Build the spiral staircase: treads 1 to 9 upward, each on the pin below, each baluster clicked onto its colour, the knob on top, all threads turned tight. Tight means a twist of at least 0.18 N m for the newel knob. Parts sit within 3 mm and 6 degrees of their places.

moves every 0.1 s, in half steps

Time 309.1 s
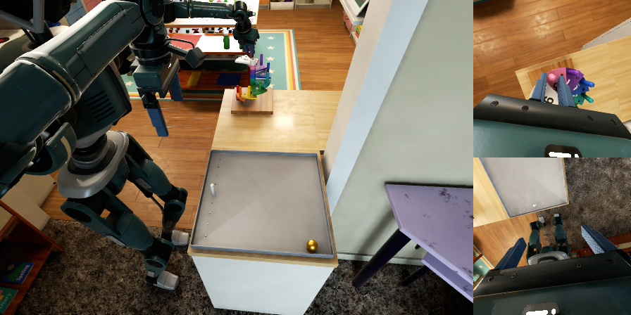C547 R465582361501600500489500401110e436539292 L518638551522593530581500442021e431580528

L499486498
L496472495500500500503
L490458483500502500500
L483454468498504501500
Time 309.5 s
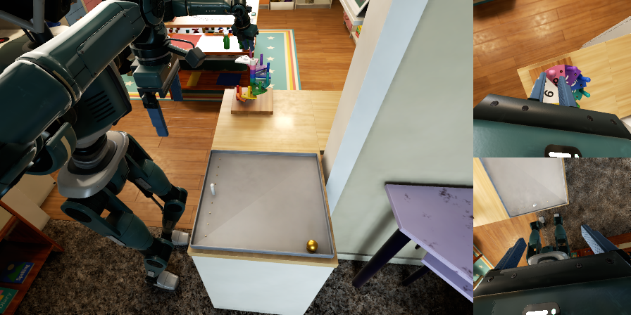C547 R465582361501600500489500401110e436539292 L516631548522593530581500441024e429579528

L480472445497512502500
L477500425498522504500
L477520408496530505500
L476528401494532505503
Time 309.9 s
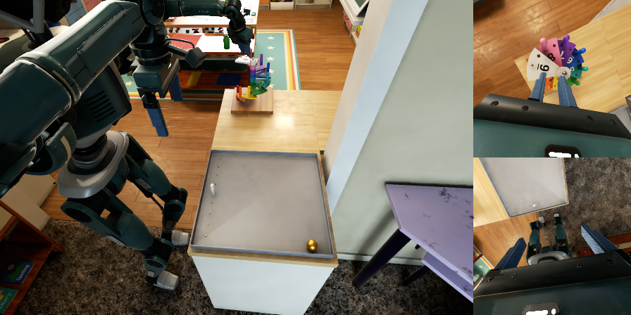C547 R465582361501600500489500401110e436539292 L511632531524594524569500428025e424579530

L477532398494534505500
L475532396495534506500
L475532396495534506500
L475532396495534506500
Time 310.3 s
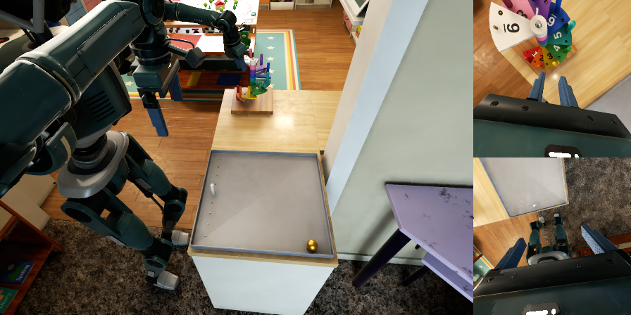C547 R465582361501600500489500401110e436539292 L506639509525596515549500413027e423580530

L474532397496534508500
L475530399496534508503e528500494
L477530398496534508500e534500492
L477530398498534507500e542500489
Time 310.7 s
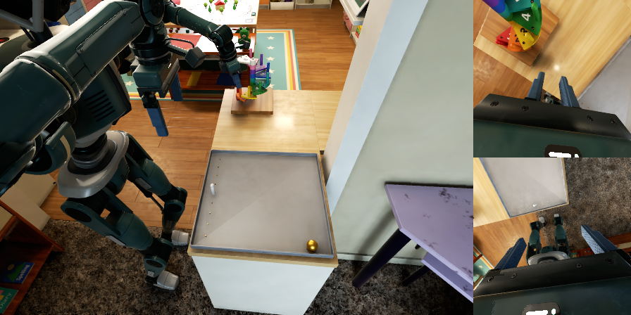C547 R465582361501600500489500401110e436539292 L501645487523597507526500403030e428580529

L474532397498534507500
L475530399498534507500
L475532399499534508500
L475530396499534508500
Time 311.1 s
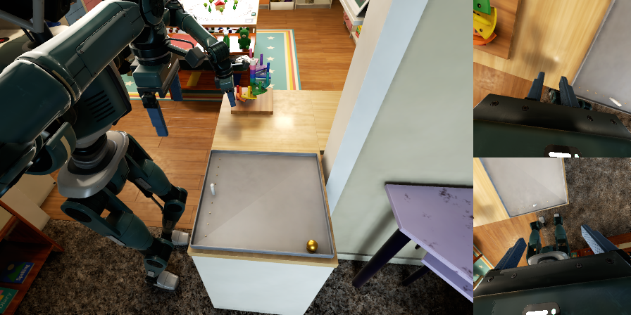C547 R465582361501600500489500401110e436539292 L496651468519598501504501400030e439582524

L474532397499534508503e569512459
L474532397499534506500e570510453
L475530399499534506500
L474530397500534507500
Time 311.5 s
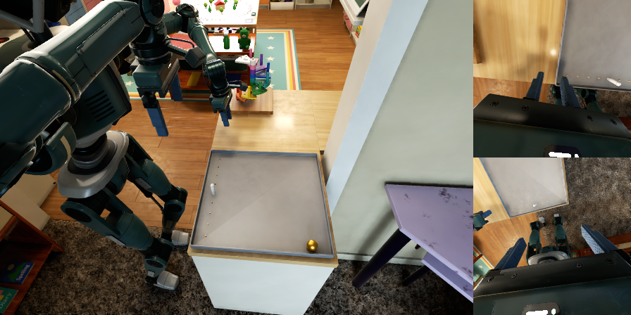C547 R465582361501600500489500401110e436539292 L490659443513599497475500403033e454585514

L474530397502532506500
L474530397502534506500
L472530399502534506500e561522415
L473532400502534506503e557518406
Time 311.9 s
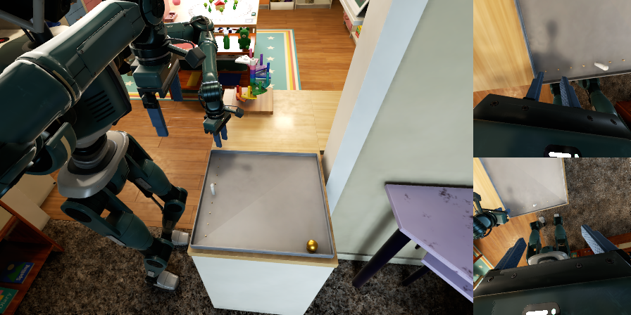C547 R465582361501600500489500401110e436539292 L484666421507600496452500412034e469590497

L475530399502534506500
L474530397503534508500
L473530400504532505500
L475528409504530505500
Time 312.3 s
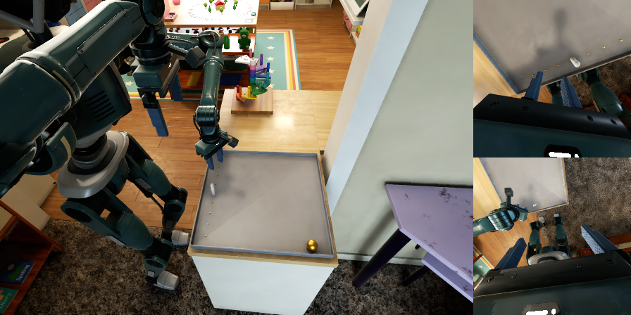C547 R465582361501600500489500401110e436539292 L479671402503600498434500425036e478595475

L480522425502526503500
L483518440502520503500
L489512458501512502500
L494508475500508500500
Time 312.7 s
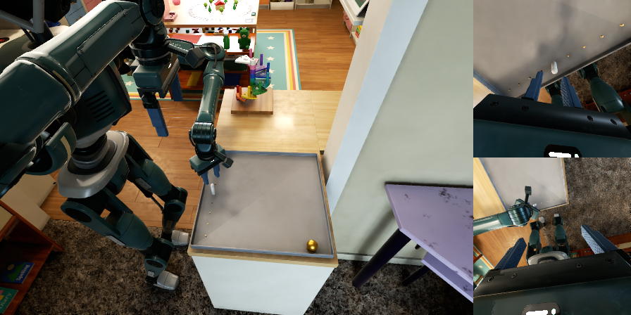C547 R465582361501600500489500401110e436539292 L475676388500600500423500436036e479599460

L497502490
hold
L500500500
hold
hold
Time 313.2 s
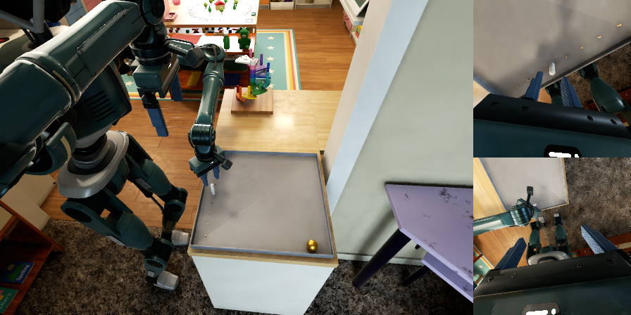C547 R465582361501600500489500401110e436539292 L475676387500600500422500437036e479600459

L500516500500500500497
L502532499500500500492
L500544500
L500546500
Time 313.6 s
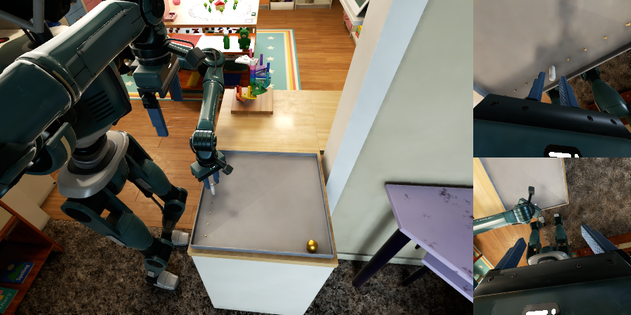C547 R465582361501600500489500401110e436539292 L475683387500600500422500437028e478603458

L500538500
L500524500
L500512500
L500504500498500501497
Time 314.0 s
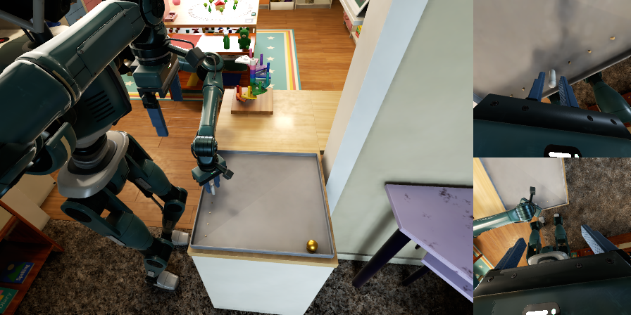C547 R465582361501600500489500401110e436539292 L475688387500600500422500437028e477606457

L500500500498500501497
L500500500500500500472
hold
hold
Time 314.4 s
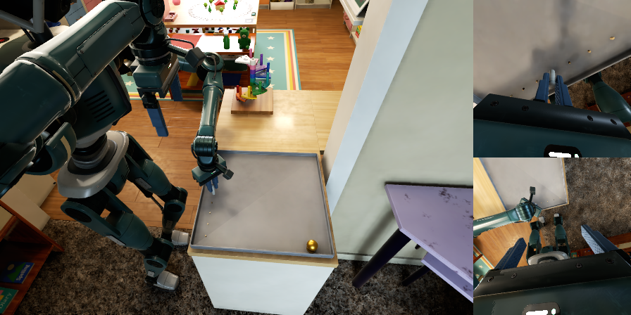C547 R465582361501600500489500401110e436539292 L475688387500600500422500437013e477606457

hold
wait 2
L500482500
L500462500
L501440502
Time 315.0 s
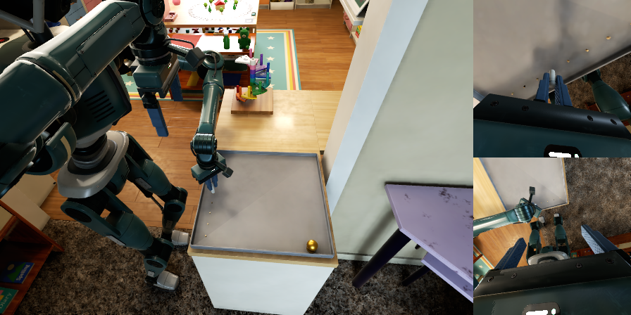C547 R465582361501600500489500401110e436539292 L475684387500600500422500437013e478604458

L501424502e513454510
L503420508501496502500e512450516
L505424521501492502500
L511440549500484500500
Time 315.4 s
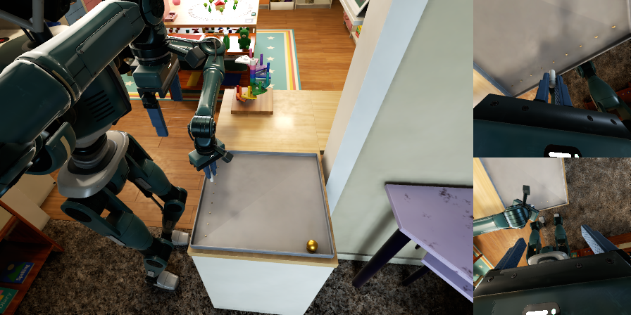C547 R465582361501600500489500401110e436539292 L476667389500600500424500435013e480595462

L516456575500476500500
L519468596501468502500
L522472603501466502500
L521474606502464499500
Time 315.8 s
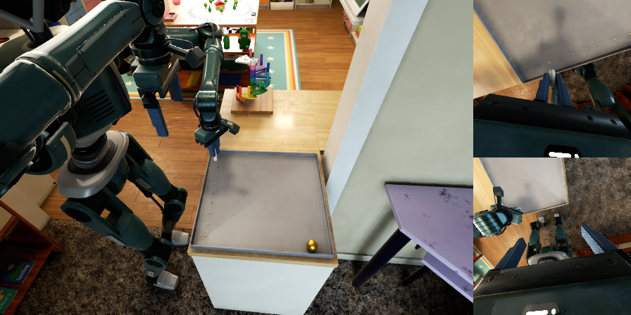C547 R465582361501600500489500401110e436539292 L480659408500600499440499420013e477589482

L523474608502464499500
L523474608501464502500
L521476606501464502500e442474590
L523474608502464499500
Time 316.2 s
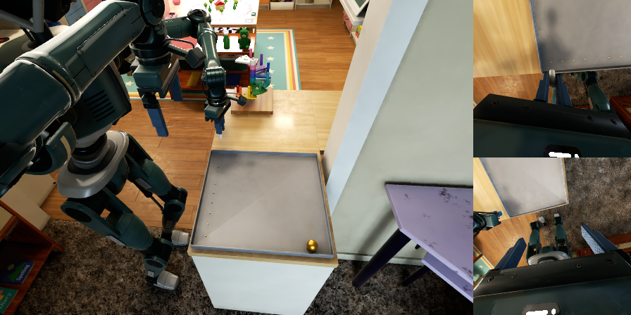C547 R465582361501600500489500401110e436539292 L485654431500600500463499407013e466585503

L521474606502464499500
L521474606501464502500
L523474608501464502500
L523474608500466500500
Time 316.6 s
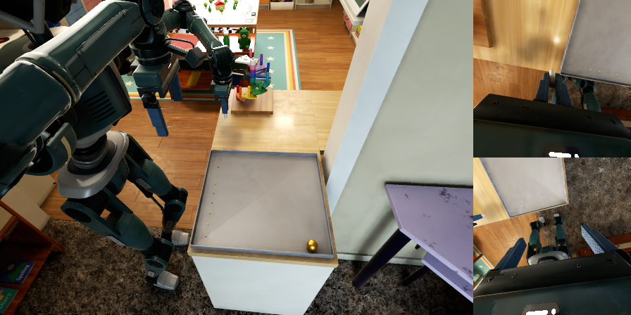C547 R465582361501600500489500401110e436539292 L489648454500600500490500401013e450582517

L521474606500466500500
L523474608502464499500
L520476607503464500500
L521474609503464500500e452490523
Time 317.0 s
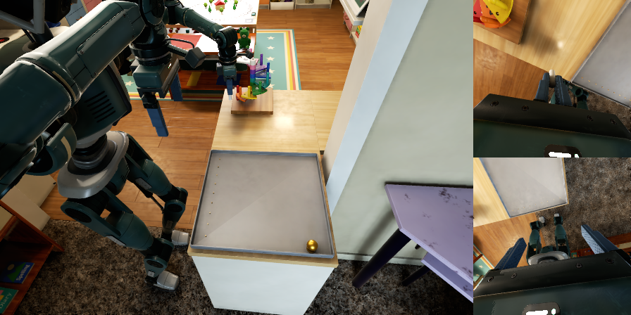C547 R465582361501600500489500401110e436539292 L494642477500600500516500401013e436580526

L523474608500464500500e458490517
L521474606500464500500
L520476607503464500500
L520474607503464500500
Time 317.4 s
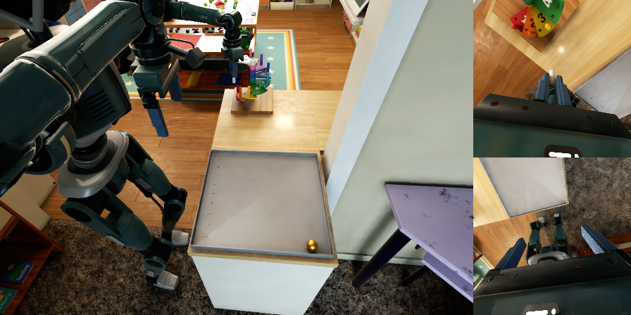C547 R465582361501600500489500401110e436539292 L498637501500600500542500409013e428579529

L520474607500464500500
L521472606502466499500
L521474606502466499500
L520474605502466499500
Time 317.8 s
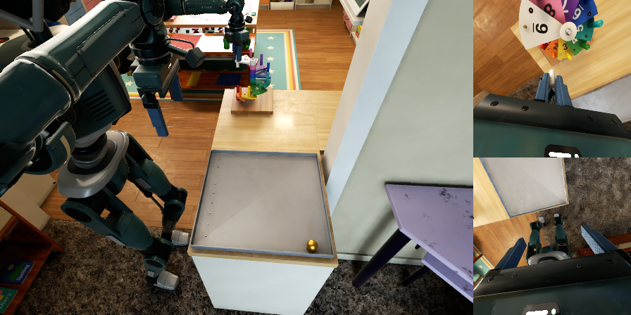C547 R465582361501600500489500401110e436539292 L502631524500600499564500423013e427578529

L519476596503468500500
L515480581503472500500
L512486563502478499500
L509490543502486499500
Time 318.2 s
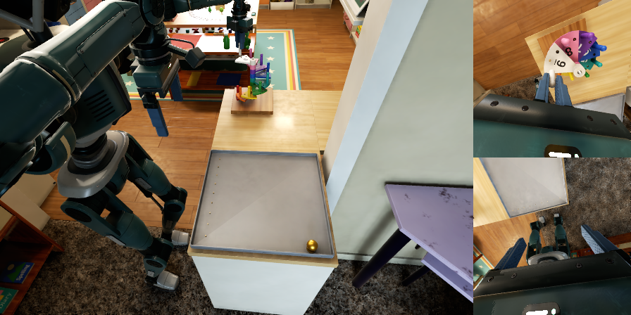C547 R465582361501600500489500401110e436539292 L505627542500600500579500438013e432578527

L506494525500492500500
L504496512500496500500
hold
hold
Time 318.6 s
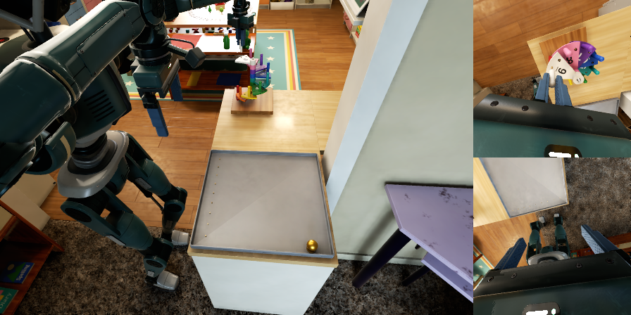C547 R465582361501600500489500401110e436539292 L506626545500600500581500442013e434578527

hold
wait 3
L500510500
L500520500
Re498500501 L498524501e500496500
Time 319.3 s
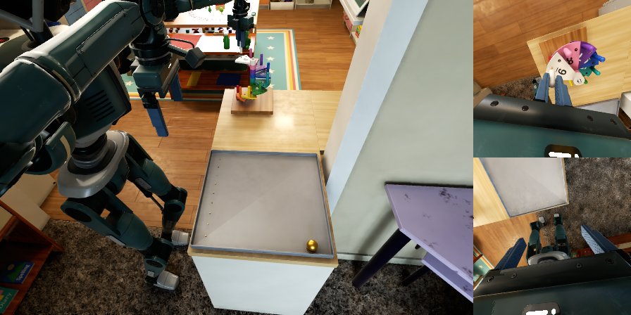C547 R465582361501600500489500401110e436539292 L506627545500600500581500441013e433578527

L501524502
L501518502
L500516500
L500512500
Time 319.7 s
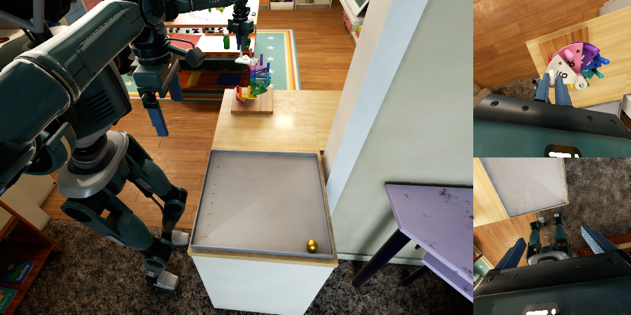C547 R465582361501600500489500401110e436539292 L506632546500600500581500441013e433578527

L500510500
hold
hold
hold
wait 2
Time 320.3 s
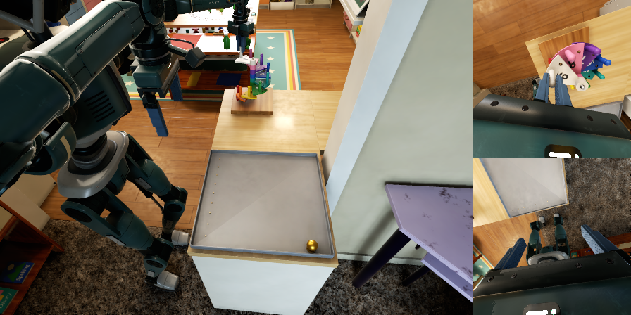C547 R465582361501600500489500401110e436539292 L506633546500600500581500441013e433578527

L500502500500500500510
hold
hold
hold
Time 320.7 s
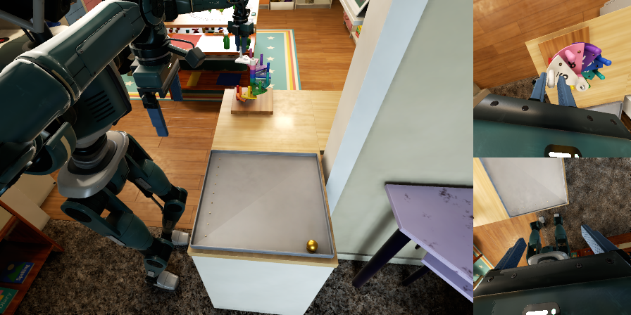C547 R465582361501600500489500401110e436539292 L506633546500600500581500441023e433578527

hold
hold
L500490500
L500480500
L500470500
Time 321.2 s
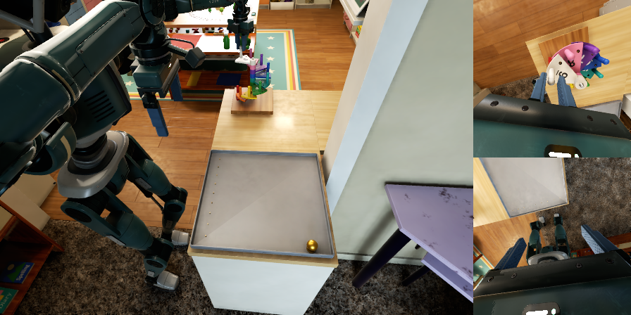C547 R465582361501600500489500401110e436539292 L506631545500600500581500441023e433578527

L500466500
L500472500
L502482499
L500492500
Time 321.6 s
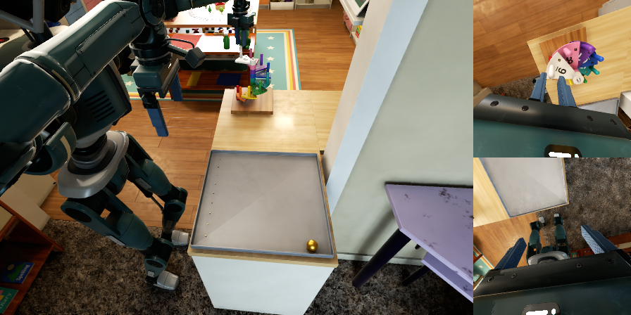C547 R465582361501600500489500401110e436539292 L506625545500600500581500441023e433577527

hold
L500500500
L500500500500500500478
hold
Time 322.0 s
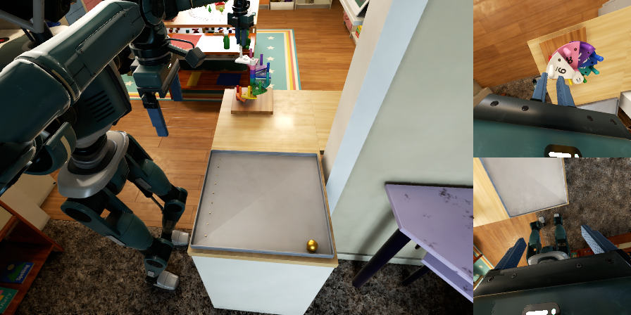C547 R465582361501600500489500401110e436539292 L506625545500600500581500441019e434577527

hold
hold
hold
hold
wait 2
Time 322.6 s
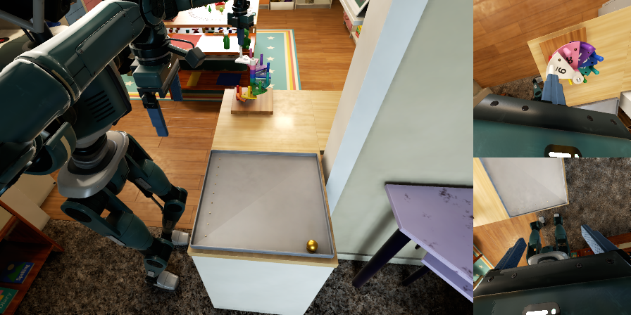C547 R465582361501600500489500401110e436539292 L506625545500600500581500441000e434577527

L499506498
L499510498
L500516500
L500518500
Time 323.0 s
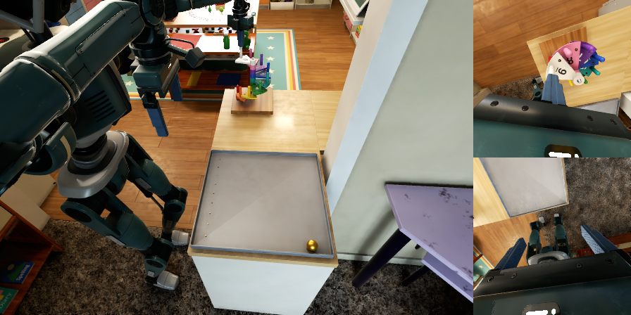C547 R465582361501600500489500401110e436539292 L506627545500600500581500442000e433577527

L500520500
L500526500
L500530503
L503534500500500503500
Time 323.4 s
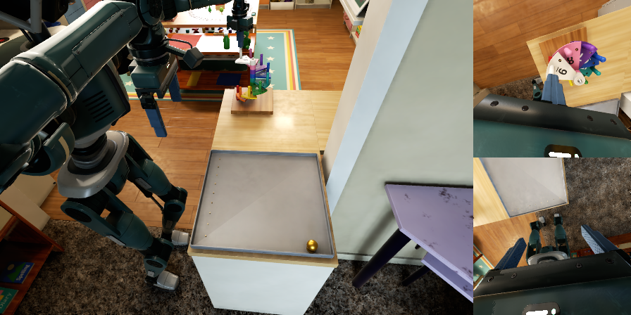C547 R464582360501600500489500401110e436539292 L506628545501600500581499442000e433577527

hold
hold
hold
L504518502
L504504502
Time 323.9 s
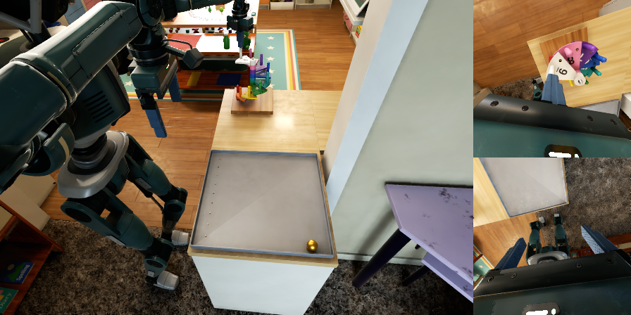C547 R465582360501600500489500401110e436539292 L506628545500600500581500442000e434577527

L504492502
L502484499500500500522
L502486499
L500492500
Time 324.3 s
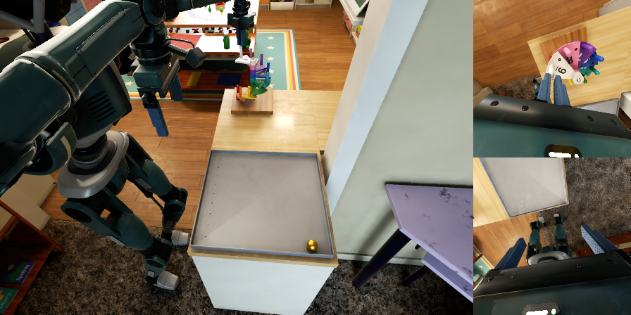C547 R465582361501600500489500401110e436539292 L506625545499600500581501442013e434577527

hold
hold
hold
hold
L500510500
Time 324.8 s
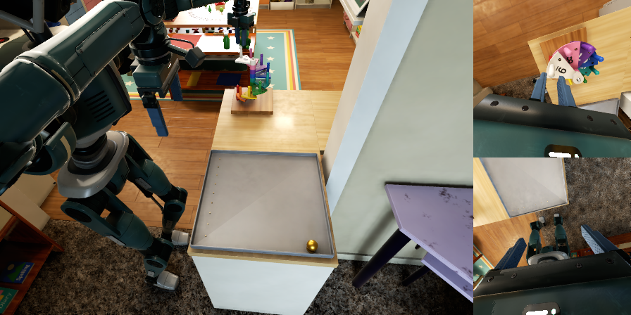C547 R465582361501600500489500401110e436539292 L506625545500600500581501442022e434577527

L500520500
L500530500
L500534500
L499530498
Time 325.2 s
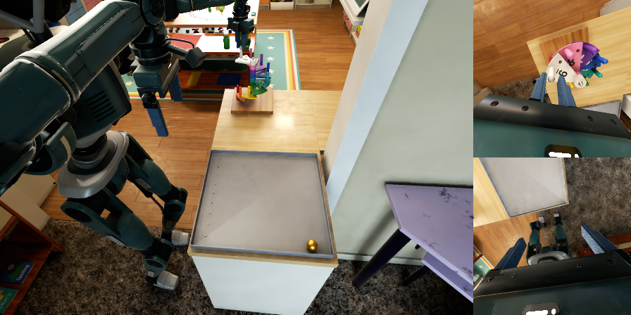C547 R465582361501600500489500401110e436539292 L506631545499600500581501442022e434578527

L500520500
L500510500
hold
hold
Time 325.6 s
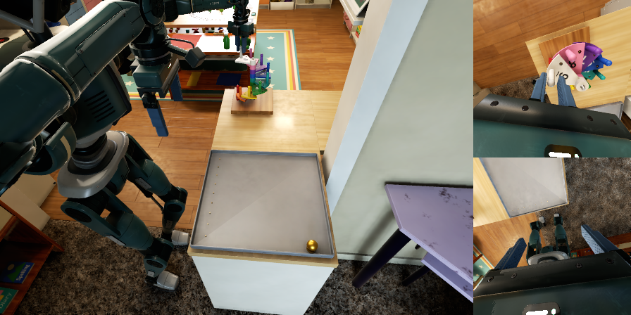C547 R465582361501600500489500401110e436539292 L506633545499600500581501442022e433578527

L500500500500500500478
hold
hold
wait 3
L500498500
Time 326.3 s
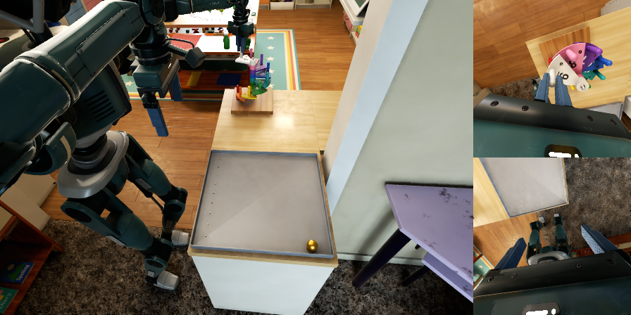C547 R465582361501600500489500401110e436539292 L506633545499600500581501442013e433578527

L500494500
hold
L500496500
hold
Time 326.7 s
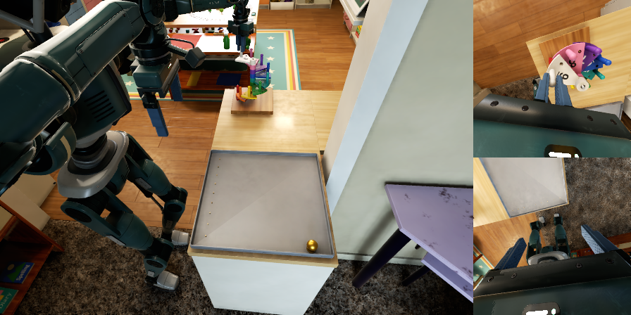C547 R465582361501600500489500401110e436539292 L506633545499600500581501442013e433578527

hold
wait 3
L500502500
L500504500
L500506500
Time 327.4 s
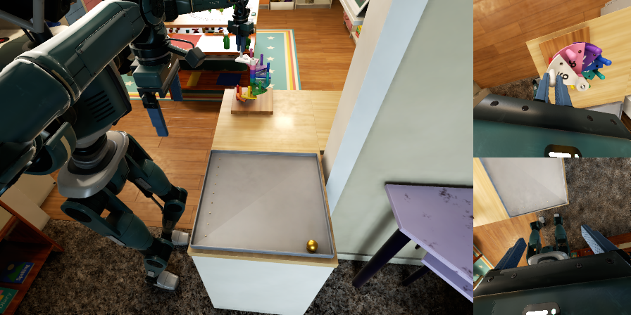C547 R465582361501600500489500401110e436539292 L506633545499600500581501442013e433578527

hold
hold
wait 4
L498500497
L495500494
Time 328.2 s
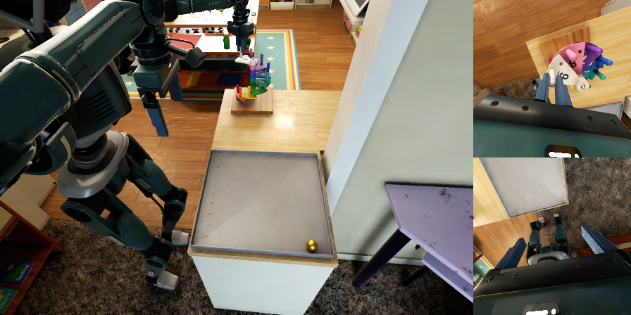C547 R465582361501600500489500401110e436539292 L506633545500600500581501442013e433578527

L495500494
hold
hold
hold
L502500503
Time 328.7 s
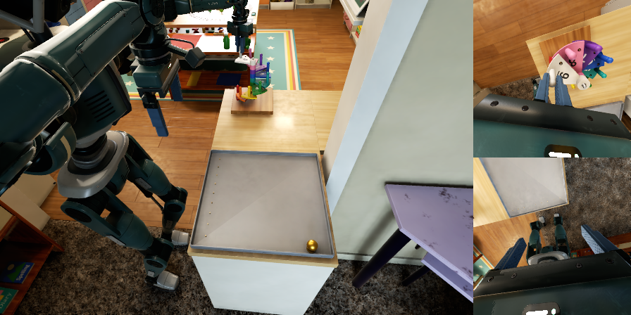C547 R465582361501600500489500401110e436539292 L505633544500600500581501442013e432579527

L505500504
L505500504
L502500503499500498510
L501500502499500498508
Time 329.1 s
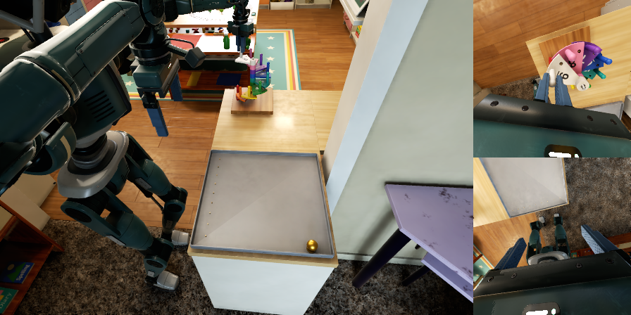C547 R465582361501600500489500401110e436539292 L506633545500600500581500441017e433579527

hold
hold
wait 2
L500488500
L499470498500500500503
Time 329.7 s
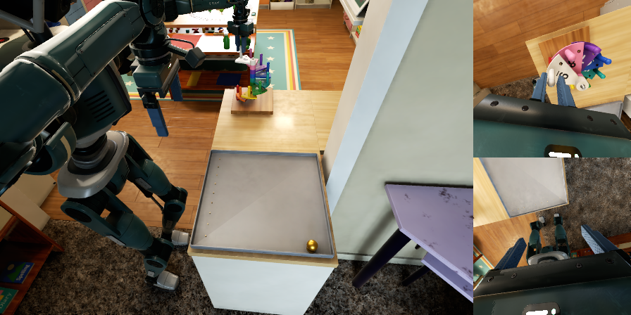C547 R465582361501600500489500401110e436539292 L506633545500600500581500442021e433578527

L501452494
L503444488
L511456464
L516474438501500502500
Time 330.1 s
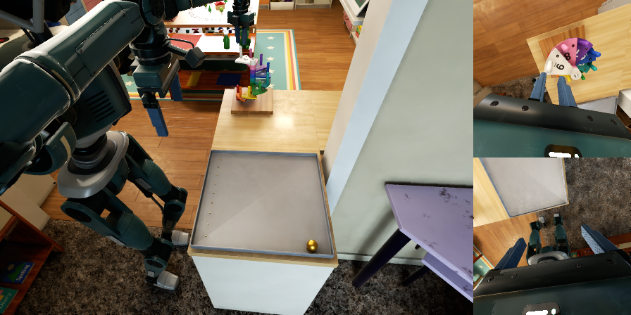C547 R465582361501600500489500401110e436539292 L507622542500600500581500442024e434577527

L522490416
L526498404
L525500399e522494489
L525500399e529492486
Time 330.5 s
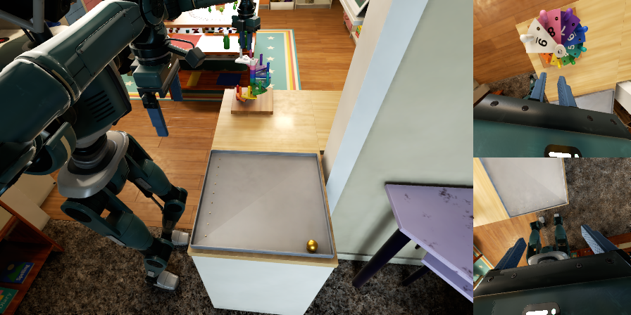C547 R465582361501600500489500401110e436539292 L512621522499600500581501442024e438576525

L526500401e530490483
L526502401
L524500405
L522500412
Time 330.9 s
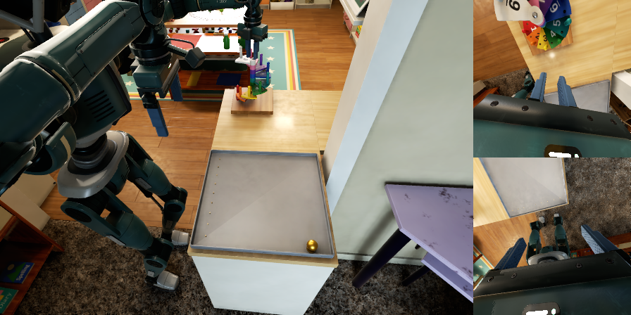C547 R465582361501600500489500401110e436539292 L518621501499600500581501442024e446574521

L520500426
L516500441
L510500460
L506500478
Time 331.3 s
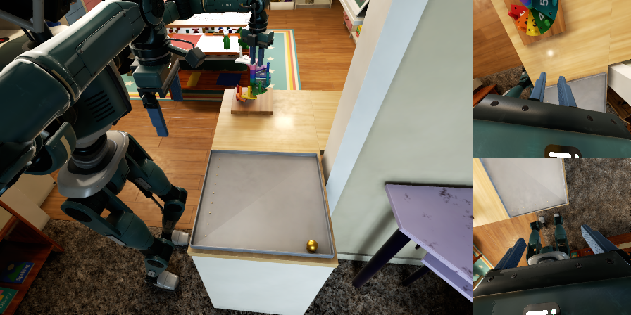C547 R465582361501600500489500401110e436539292 L521621488499600500581500442024e452574516

L503500490
hold
hold
hold
B500498498
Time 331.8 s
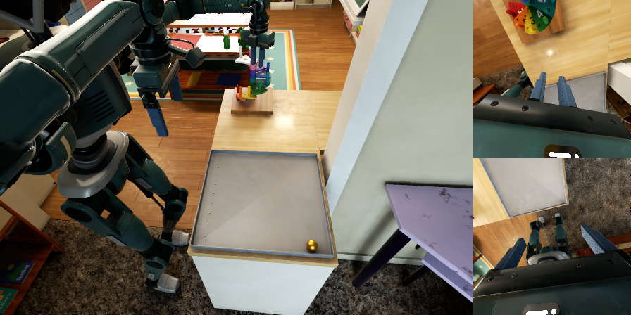C547 R465582361501600500489500401110e436539292 L521621487500600500581500442024e452574516

B501494493
B502487485
B502480478
B503474472
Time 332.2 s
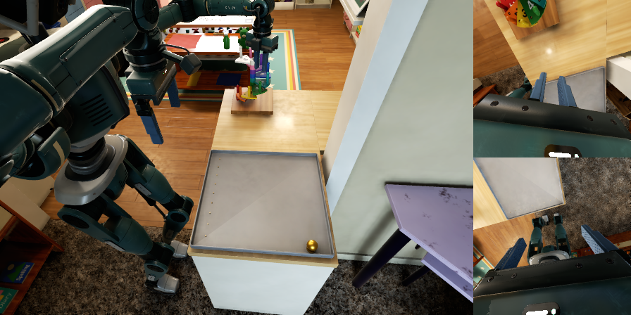C547 R464582355501600500486500401110e432539285 L524621479500600499579500439024e457574508

B503469467
B503466464
B503466463
B503466463
